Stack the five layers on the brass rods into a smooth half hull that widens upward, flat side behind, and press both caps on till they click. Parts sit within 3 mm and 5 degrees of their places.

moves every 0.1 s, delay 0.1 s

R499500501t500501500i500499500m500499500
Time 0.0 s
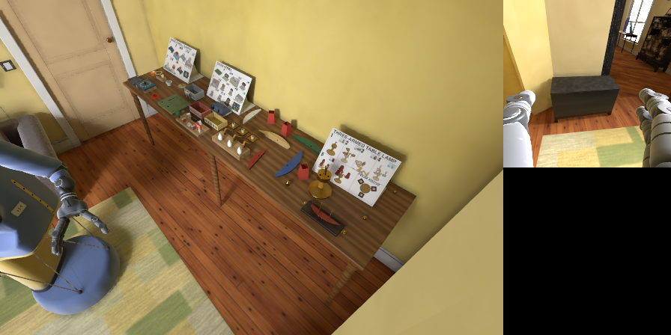C548 R322749378548532418414497449153t500408677i515590678m485590678e245630407

R496501500503501498500t500509500i500491500m500491500e489495497
R492504499507502496500t500512500i500488500m500488500e483492492
R487506498513505493500t500511499i500489499m500489499e481489474
R485508496520508491500t500508499i500490499m500490499e481488453
R484509495525511489500t500506500i500489500m500489500e479487439
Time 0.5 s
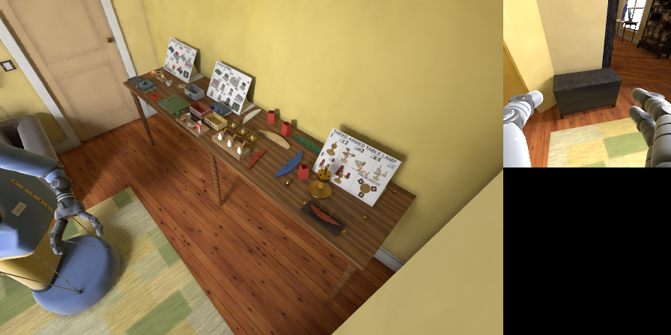C548 R318751377546542421412514456130t500422676i515575678m485575678e240627399

R484509495528514488500t500506500i500488500m500488500e478489431
R484508496528516488500t500506500i500488500m500488500
R485507496528518489500t500507500i500488500m500488500
R486507496527519490500t500508500i500488500m500488500
R488506496525519492500t500509500i500488500m500488500
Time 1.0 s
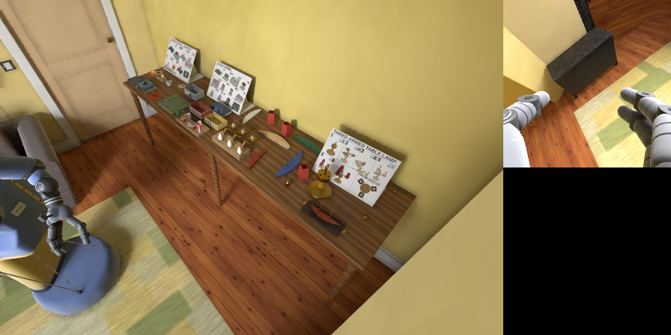C548 R311756374537568437411546497101t500433677i515556678m485556678e231625364

R488506497523519493500t500509500i500488500m500488500e488512431
R488506497522520494500t500509500i500488500m500488500e494519428
R488507496522522495500t500510500i500488500m500488500e498526424
R488508495523524496500t500510500i500495500m500495500e499532424
R487508495523526498500t500511500i500495500m500495500e498536425
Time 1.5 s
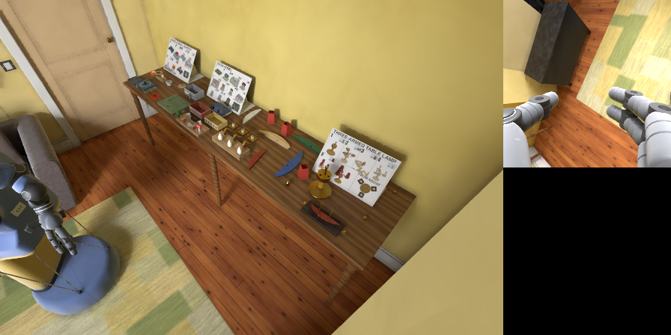C548 R305760372525587458425545549070t500448677i515540678m485540678e230636328

R486508496522527499500t500512500e497539430
R486508496521528500500t500501500i500499500m500499500e497542434
R486509495520528502500t500508499i500492499m500492499e496544438
R485510495519528504500t500505500i500499500m500499500e497549439
R484511495516526505500t500510499i500494499m500494499e499552444
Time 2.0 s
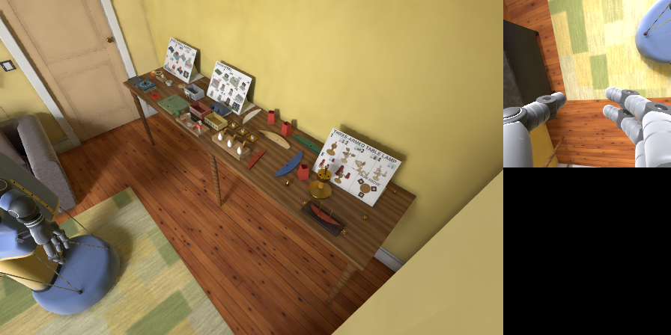C548 R297764370509598485461517591052t500460676i515534678m485534678e229658294

R484511495514523505500t500502500i500503500m500503500e497549453
R487510497510517505500e499541464
R490508498506511504500e504534474
R494506500502505502500e504521485
hold
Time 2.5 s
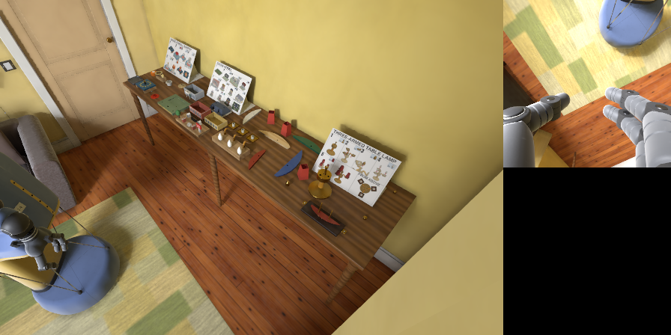C548 R292769368500600500487500599052t500462676i515537678m485537678e231677277

hold
hold
hold
hold
hold
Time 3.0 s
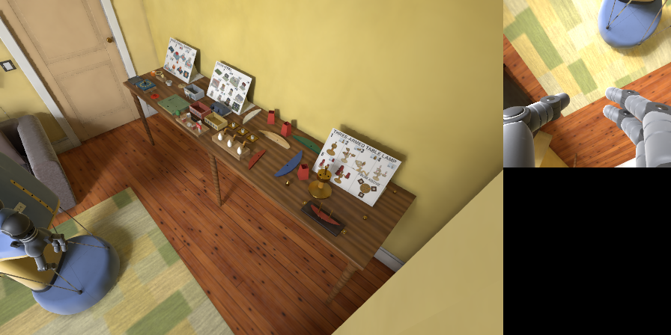C548 R291769368500600500487500599053t500462676i515537678m485537678e231677277

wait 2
R499501502
Re500499497
R499501501e501497496
Re501494495
R498502501e502493495
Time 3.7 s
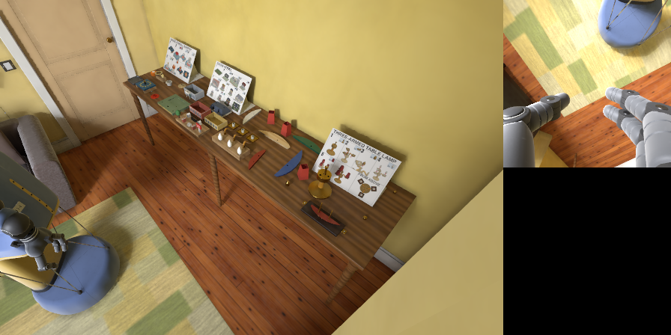C548 R291769368500600500487500599053t500462676i515537678m485537678e233676276

Re503492495
Re504491494
Re504490494
Re504490494
Re504491494
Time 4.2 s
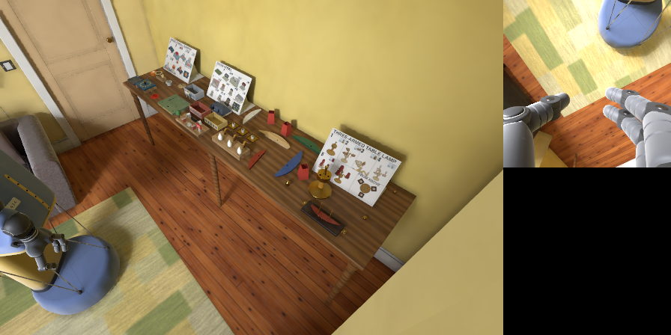C548 R291769368500600500487500599053t500462676i515537678m485537678e236670275

Re504491494
Re504490494
R499500501e504489495
Re504489495
Re503489495
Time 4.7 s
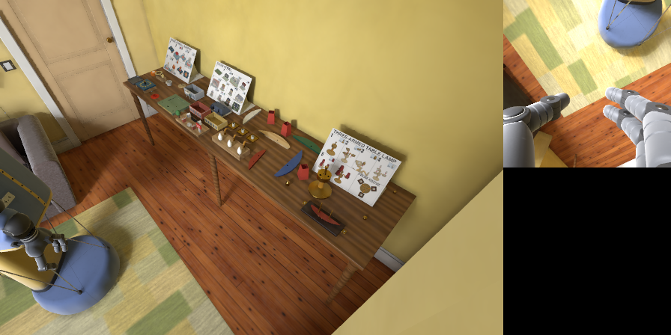C548 R291769368500600500487500599053t500462676i515537678m485537678e241663275

Re503490495
R499499501e502492495
Re500495495
hold
hold
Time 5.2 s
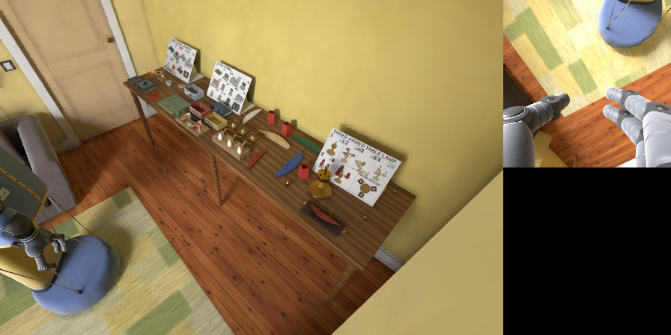C548 R291769368500600500487500599053t500462676i515537678m485537678e244659274

hold
hold
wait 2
B501500501
B504499502
B509498504
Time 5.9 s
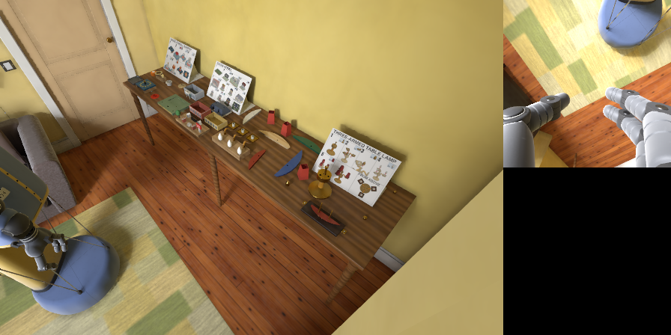C548 R292769368500600500486500599053t500462676i515537678m485537678e245659274

B513498507
B517497510
B521497512
B525496514
B529495516
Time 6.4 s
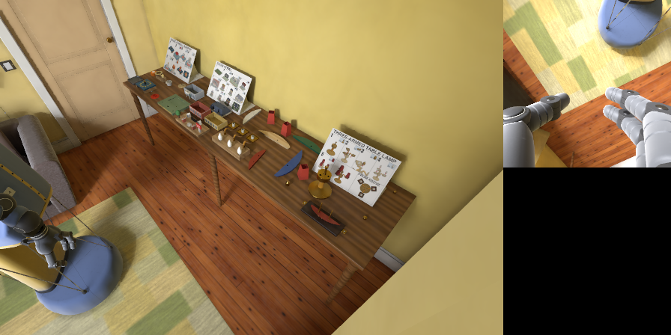C548 R303769372500600500483500599053t500462676i515537678m485537678e261659277

B533494518
B537494520
B541494522
B544493524
B547493526
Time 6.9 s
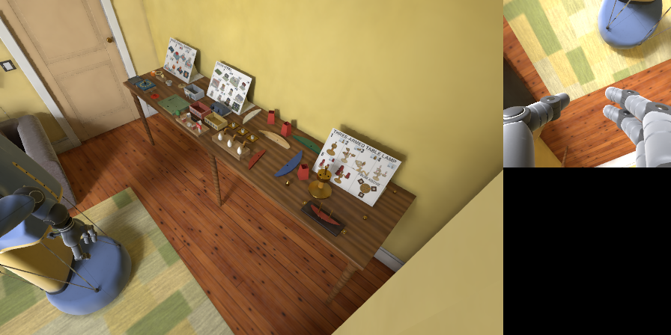C548 R326769381500600500476500597053t500462676i515537678m485537678e292659284

B550492527
B553492529
B556492530
B558491532
B560491533
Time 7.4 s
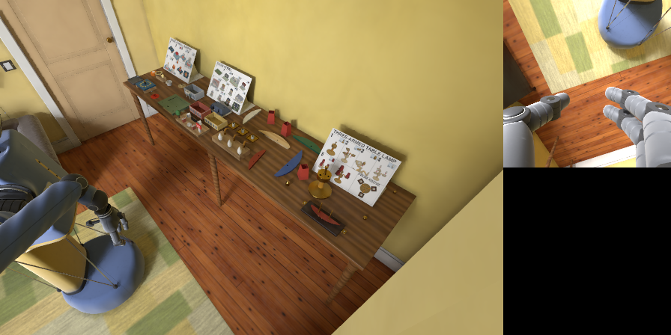C548 R359769397500600500467500594053t500462676i515537678m485537678e336659298

B562491534
B564491535
B565490536
B566490536
B567490536
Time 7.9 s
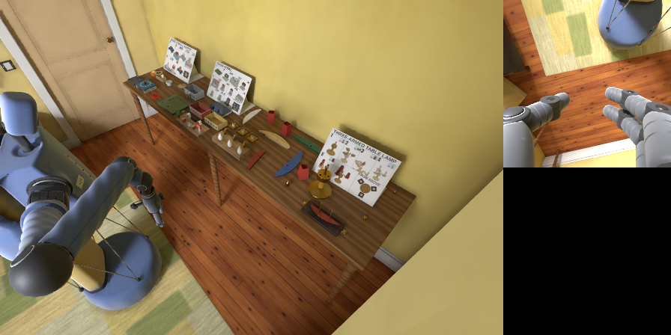C548 R396769422500600500455500589053t500462676i515537678m485537678e387659320

B568491537
B568490537
B568490537
B568490537
B567490537
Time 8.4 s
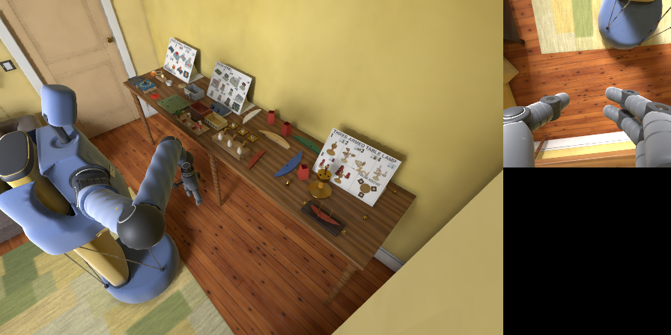C548 R432769452500600500443500582053t500462676i515537678m485537678e436659351

B566490536
B566491536
B565491535
B563491535
B560491533
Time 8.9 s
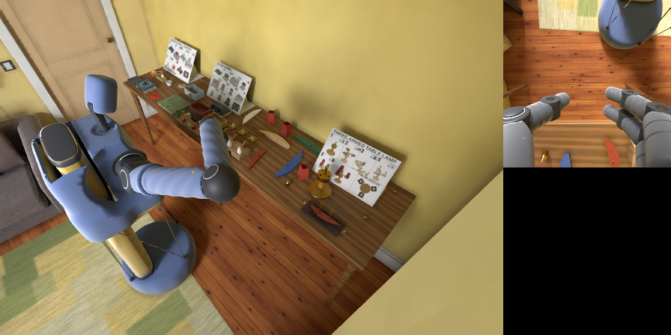C548 R467772490499600498433500574053t500462676i515537678m485537678e478660381

B557491531
B555492530
B554492530
R492508495498498501500 B552492528
B549493526
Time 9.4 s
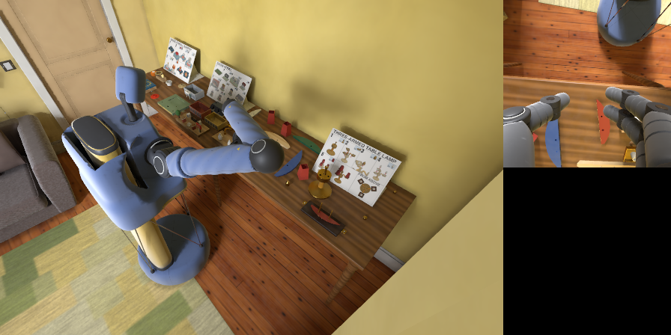C548 R487768521501600501426500568053t500462676i515537678m485537678e510660414

B545493524
B541493523
B537494521
B534495519
B531495517
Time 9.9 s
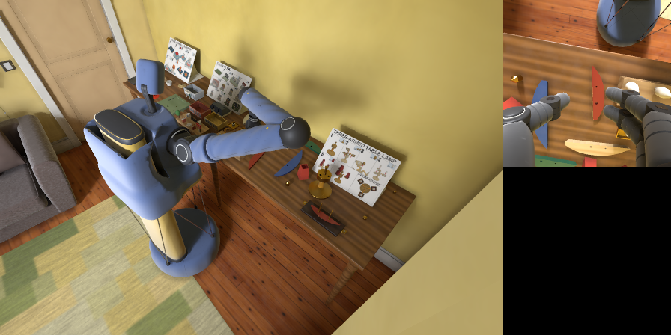C548 R501768547500600501421500562053t500462676i515537678m485537678e532660440

B527496514
B522496512
B517497509
B513498507
B509500507
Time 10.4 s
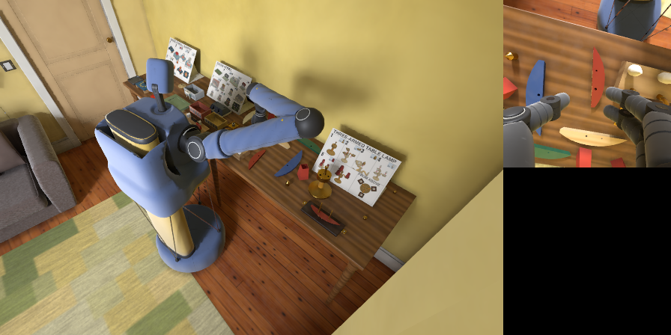C548 R508769556500600501418499557053t500462676i515537678m485537678e543654462

B505500505
hold
hold
hold
hold
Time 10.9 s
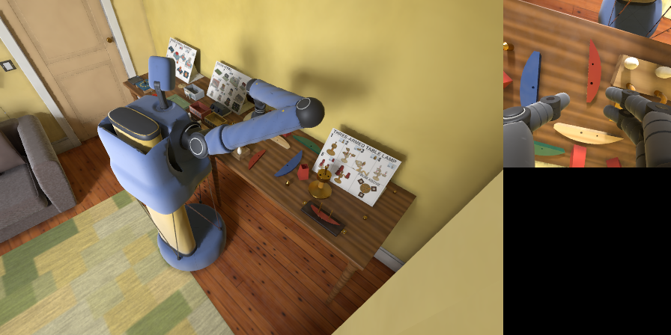C548 R508769561500600500417500556053t500462676i515537678m485537678e544656463

hold
hold
hold
hold
hold
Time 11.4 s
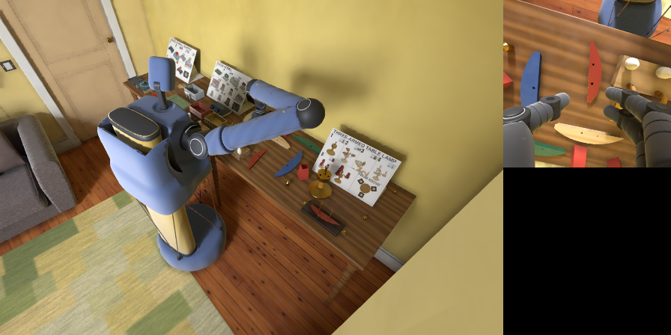C548 R508769562500600500417500556053t500462676i515537678m485537678e544655464

hold
R497511500e517529497
R497522502500499501500e517527501
R497526503e503503503
R495522504501499501500e498497503
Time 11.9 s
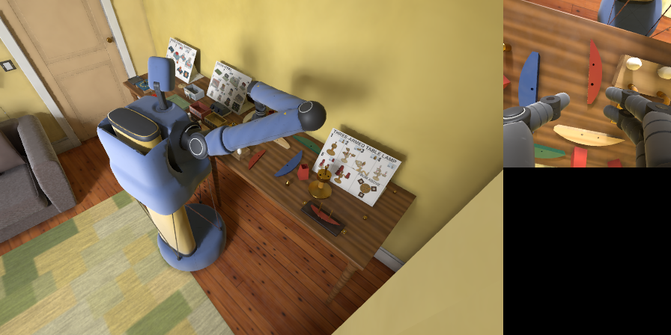C548 R508775562499600500417499556053t500462676i515537678m485537678e545655467

R494519503e508512501
R495522502501499501500e518527500
R496524501501499502500
R495524502
R495515502
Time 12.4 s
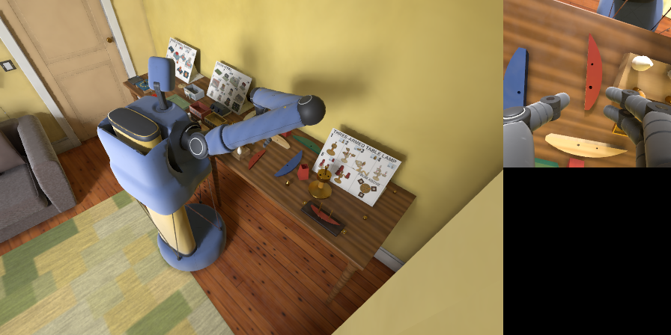C548 R508787564497600501417497555053t500462676i515537678m485537678e548658472

hold
hold
R495500499
hold
R494508500
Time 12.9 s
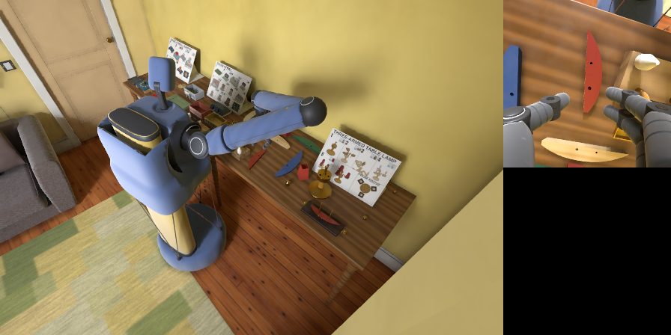C548 R508789565497600501417497555053t500462676i515537678m485537678e548658473

R493516501
R493515501
hold
hold
hold
